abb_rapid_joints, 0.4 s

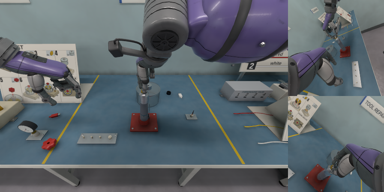R joints 143 29 -92 115 72 -82 79, 507 1 202, 0 0 -100, 99 17 0, 12, tips 15 32 124, 24 59 125, 6 59 125, -10 42 59. L joints 142 77 -90 116 114 -69 -22, 450 235 203, 0 1 -100, -49 87 0, 32, tips 15 -14 124, 15 -79 126, 6 -44 74, -10 -40 65. Torso joints 309. Base. Head 0 40. Camera 202 0 420, 77 0 -64, 0 -100 0
T_ROB_R: MoveAbsJ [143.3,28.7,-91.8,114.8,72.2,-81.5,79.0], vmax, fine, tool0;
T_ROB_R: g_MoveTo 11.7;
T_ROB_R: Set_thumb [15.5,32.4,124.1];
T_ROB_R: Set_index [23.9,58.8,125.2];
T_ROB_R: Set_middle [6.2,59.3,125.4];
T_ROB_R: Set_ring [-10.0,41.6,59.2];
T_ROB_L: MoveAbsJ [141.8,76.9,-90.1,115.6,114.1,-69.1,-21.5], vmax, fine, tool0;
T_ROB_L: g_MoveTo 32.0;
T_ROB_L: Set_thumb [14.7,-14.3,124.4];
T_ROB_L: Set_index [15.0,-79.1,125.6];
T_ROB_L: Set_middle [6.0,-43.5,74.3];
T_ROB_L: Set_ring [-9.8,-40.1,65.5];
Set_torso [309.2];
Set_base [0.0,0.0,0.0];
Set_head [0.1,40.1];

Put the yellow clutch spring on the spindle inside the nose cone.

T_ROB_R: MoveAbsJ [143.2,28.7,-91.8,114.9,72.1,-81.5,79.1], vmax, fine, tool0;
T_ROB_R: g_MoveTo 13.3;
T_ROB_R: Set_thumb [15.7,31.5,123.8];
T_ROB_R: Set_index [24.2,60.1,125.1];
T_ROB_R: Set_middle [5.6,60.1,125.2];
T_ROB_R: Set_ring [-10.0,42.3,58.5];
T_ROB_L: g_MoveTo 32.1;
T_ROB_L: Set_thumb [14.4,-14.6,124.5];
T_ROB_L: Set_index [14.8,-79.2,125.6];
T_ROB_L: Set_middle [6.0,-43.5,74.4];
T_ROB_L: Set_ring [-9.8,-40.1,65.6];
Set_head [0.0,40.0];
